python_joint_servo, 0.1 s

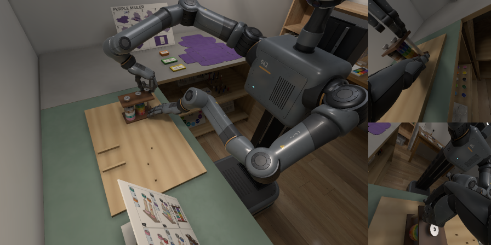R joints 95 72 -97 81 137 -103 -129, 517 -327 140, 0 0 -100, -90 44 -1, 20, tips 17 26 124, 25 63 125, 6 62 125, -13 40 66. L joints 58 14 -78 101 26 -65 56, 446 -220 5, 4 -4 -100, -69 72 -6, 28, tips 58 -103 74, 33 -143 96, 6 -153 101, -22 -144 97. Torso joints 573. Base. Camera 707 388 660, -34 -62 -71, -90 44 5
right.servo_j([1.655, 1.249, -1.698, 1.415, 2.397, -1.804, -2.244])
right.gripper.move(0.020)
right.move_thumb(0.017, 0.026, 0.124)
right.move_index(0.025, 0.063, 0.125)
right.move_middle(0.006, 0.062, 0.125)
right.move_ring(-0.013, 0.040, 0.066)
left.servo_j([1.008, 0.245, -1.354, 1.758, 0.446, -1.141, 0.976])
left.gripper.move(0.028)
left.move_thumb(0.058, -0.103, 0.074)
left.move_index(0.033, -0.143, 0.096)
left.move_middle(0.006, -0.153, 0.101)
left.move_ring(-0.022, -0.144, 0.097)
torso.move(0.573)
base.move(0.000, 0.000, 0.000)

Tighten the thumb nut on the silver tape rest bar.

right.servo_j([1.661, 1.345, -1.722, 1.442, 2.507, -1.628, -1.949])
right.gripper.move(0.003)
right.move_thumb(0.018, 0.037, 0.122)
right.move_index(0.025, 0.059, 0.123)
right.move_middle(0.006, 0.059, 0.123)
right.move_ring(-0.013, 0.041, 0.064)
left.servo_j([1.021, 0.230, -1.352, 1.726, 0.513, -1.163, 0.954])
left.gripper.move(0.013)
left.move_thumb(0.059, -0.103, 0.074)
left.move_index(0.033, -0.144, 0.096)
left.move_middle(0.005, -0.137, 0.117)
